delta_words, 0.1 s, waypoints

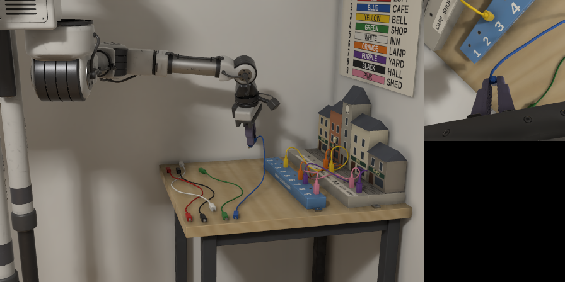R 117 411 1580, 13 95 28, -33 30 -89, 11. Base. Camera 517, 0 25 97, 100 0 0

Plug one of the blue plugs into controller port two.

R right 20 up 7 near 7 tipnear 6 ccw 7 tipright 10 close 11 B500500500
